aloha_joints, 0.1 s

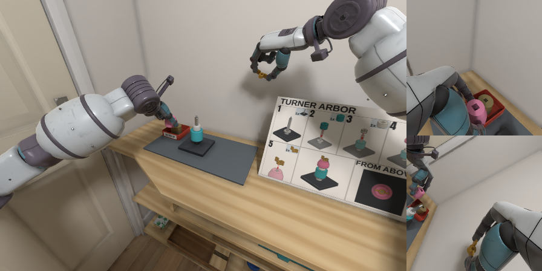R joints 116 39 -46 98 70 -63 -17, 885 -98 346, 60 9 -79, 38 84 39, 20, tips 22 30 153, 23 85 154, 9 56 78. L joints 100 50 -51 110 36 -87 108, 870 259 139, 46 -37 -81, -62 -78 0, 30, tips 21 -23 153, 22 -93 154, 9 -54 81. Torso joints 279. Base. Head 9 30. Camera 267 14 433, 85 14 -50, 16 -99 0
[1.742, 0.879, -0.882, 1.921, 0.630, -1.523, 1.880, 0.26, 0.021, -0.023, 0.153, 0.022, -0.093, 0.154, 0.009, -0.054, 0.081, 2.020, 0.678, -0.811, 1.705, 1.219, -1.093, -0.302, 0.17, 0.022, 0.030, 0.153, 0.023, 0.085, 0.154, 0.009, 0.056, 0.078, 0.279, 0.000, 0.000, 0.000, 0.159, 0.529]

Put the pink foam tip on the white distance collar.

[1.820, 0.817, -0.880, 1.910, 0.654, -1.606, 1.871, 0.13, 0.022, -0.037, 0.151, 0.024, -0.079, 0.152, 0.009, -0.055, 0.079, 2.021, 0.678, -0.810, 1.705, 1.219, -1.094, -0.301, 0.04, 0.023, 0.044, 0.150, 0.025, 0.071, 0.151, 0.009, 0.056, 0.078, 0.279, 0.000, 0.000, 0.000, 0.159, 0.529]
